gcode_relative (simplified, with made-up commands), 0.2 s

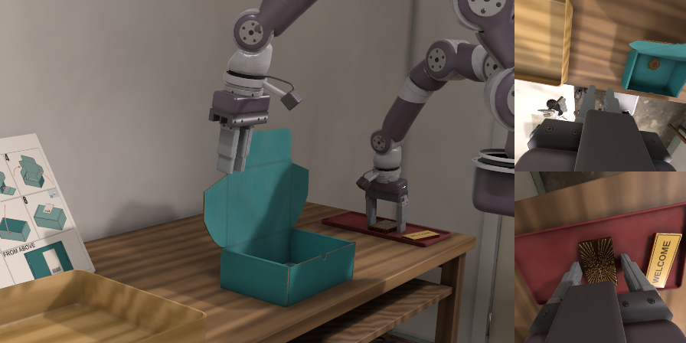R 524 -405 18, -1 -16 -99, -100 8 0, 74. L 478 358 271, 15 -2 -99, -6 -100 1, 20. Base. Camera -266 1416 503, 54 -82 -18, -83 -55 5

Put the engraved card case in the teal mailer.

T1 G91 G1 X0.0 Y0.0 Z0.0 A0.0 B0.0 C0.0 S44.7
